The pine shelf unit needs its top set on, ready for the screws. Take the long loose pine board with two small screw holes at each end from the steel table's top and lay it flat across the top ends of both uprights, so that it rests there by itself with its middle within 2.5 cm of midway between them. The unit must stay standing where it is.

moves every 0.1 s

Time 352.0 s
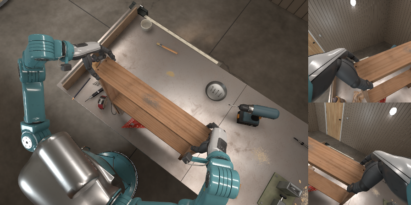C573 R543688282473594521560499580051t517501624i516590625m507545562e533706219 L459688345540587471440501420050t519498625i517411626m506455563e384706350

Rt501500500i501500500 Lt499500500i500501500
Rt500499500i500501500 Lt500501500i500499500
Rt500499500i500501500 Lt500501500i500499500
Rt499499500i499501500 Lt500501500i500499500
R500501501t500498500i500502500 Lt500502500i500498500
Rt499494500i500508500m500499504 Lt498505500i499493500m500501504
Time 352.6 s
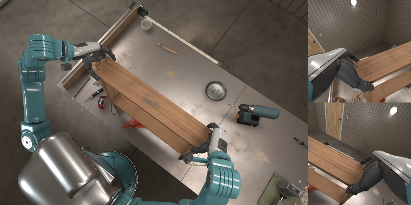C573 R544688282472594520559500580056t517498624i516593625m507545562e533706219 L459688345541587470440500420056t519502624i517407626m506455563e384706350

Rt499495500i500507500m500499506 Lt497505500m500502507
Rt498498500i499504500m500500507 Lt497502500m500501509
Rm500500506 Li499499500
R500498500t500496499i500504499m500500506 L500498500t499504499i500495499m500499504
R500495500t500494499i500506499 L500494500t499506498i500494498m500500502
